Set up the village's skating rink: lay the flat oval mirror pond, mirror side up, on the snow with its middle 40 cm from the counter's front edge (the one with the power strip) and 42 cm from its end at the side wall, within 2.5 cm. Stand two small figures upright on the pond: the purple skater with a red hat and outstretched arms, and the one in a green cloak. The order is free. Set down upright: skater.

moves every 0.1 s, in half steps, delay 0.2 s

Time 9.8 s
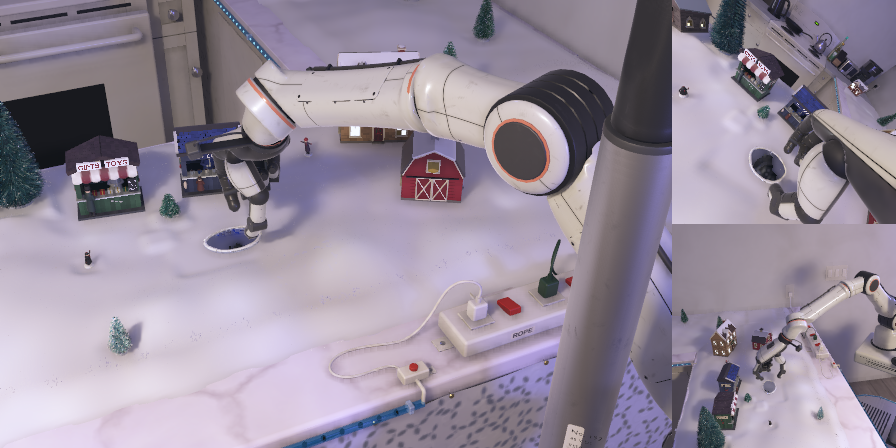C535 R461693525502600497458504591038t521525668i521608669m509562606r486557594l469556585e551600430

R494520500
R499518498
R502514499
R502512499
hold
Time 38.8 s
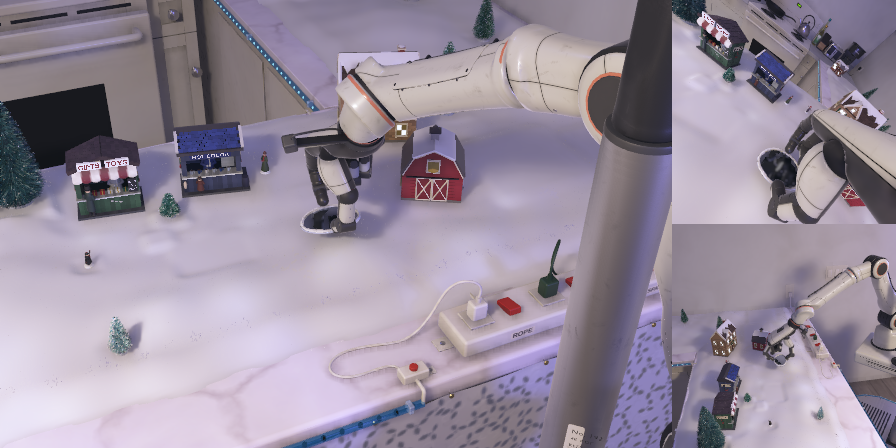C535 R499691523501600495469505595033t522529661i522603660m509564589r486561580l469559573e572584420

R606498483500514497500
R608498484500512497500
R609498489499514498500
R608500497499514498500
R609500507500512497500
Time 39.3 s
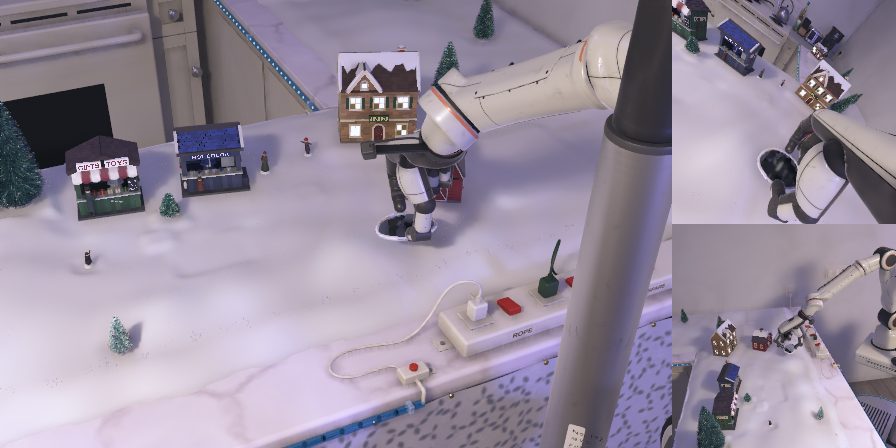C535 R529691518500600497481503598033t522529661i522603660m509564589r486561580l469559573e585577409

R605498521500510497500
R601498538500508497500
R588498559500506497500
R575498575
R565500589502502499500
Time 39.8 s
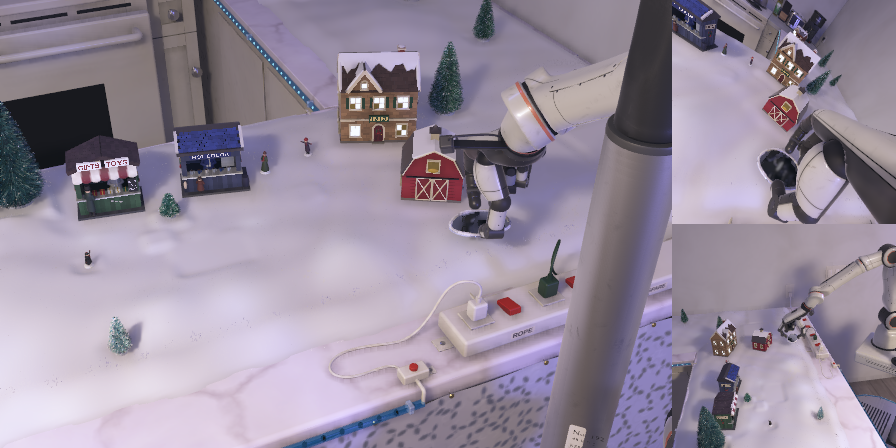C535 R557691523500600497492503600033t522529661i522603660m509564589r486561580l469559573e592575405

R555500592502502499500
R548500599
R542500598
R539502601
R535502602
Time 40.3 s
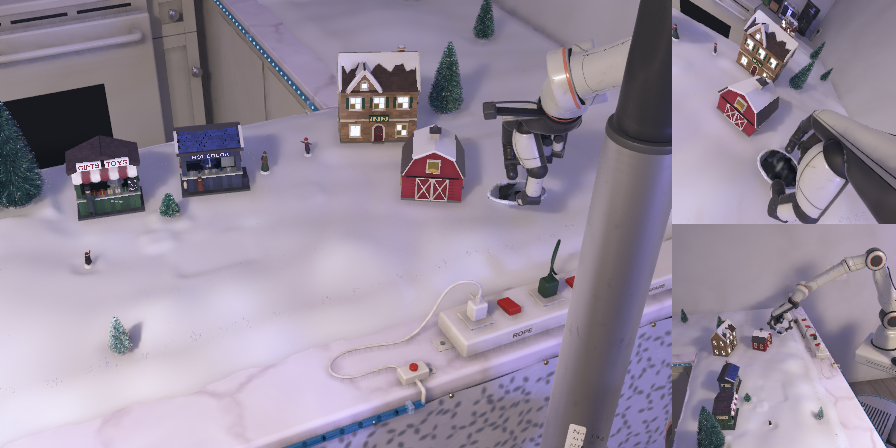C535 R573691546500600495493505600033t522529661i522603660m509564589r486561580l469559573e593581423

R532504596
R528506589
R524510574
R518512561
R513512546
